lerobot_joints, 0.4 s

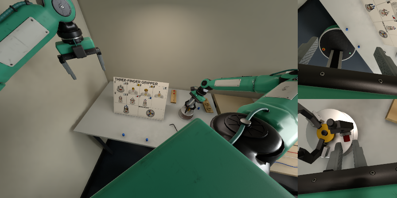R joints 71 98 -106 93 122 -54 82, 361 -614 74, 11 42 -90, 96 -27 -1, 20. L joints 96 5 -66 79 91 -115 75, 579 -50 469, 0 0 -100, 0 -100 0, 110. Torso joints 713. Base. Camera 120 -49 703, 56 -38 -73, -57 -82 0
{"right_j1.pos": 70.9, "right_j2.pos": 97.7, "right_j3.pos": -106.3, "right_j4.pos": 92.9, "right_j5.pos": 122.3, "right_j6.pos": -54.3, "right_j7.pos": 81.8, "right_grip.pos": 18, "left_j1.pos": 95.6, "left_j2.pos": 5.4, "left_j3.pos": -65.7, "left_j4.pos": 78.7, "left_j5.pos": 90.8, "left_j6.pos": -115.5, "left_j7.pos": 74.7, "left_grip.pos": 100, "t1.pos": 712.7, "forward.pos": 0.0, "left.pos": 0.0, "turn_left.pos": 0.0}

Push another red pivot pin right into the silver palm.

{"right_j1.pos": 71.5, "right_j2.pos": 98.8, "right_j3.pos": -101.9, "right_j4.pos": 95.9, "right_j5.pos": 112.6, "right_j6.pos": -52.6, "right_j7.pos": 83.6, "right_grip.pos": 18, "left_j1.pos": 95.6, "left_j2.pos": 5.4, "left_j3.pos": -65.7, "left_j4.pos": 78.6, "left_j5.pos": 90.8, "left_j6.pos": -115.5, "left_j7.pos": 74.6, "left_grip.pos": 100, "t1.pos": 712.7, "forward.pos": 0.0, "left.pos": 0.2, "turn_left.pos": 0.0}
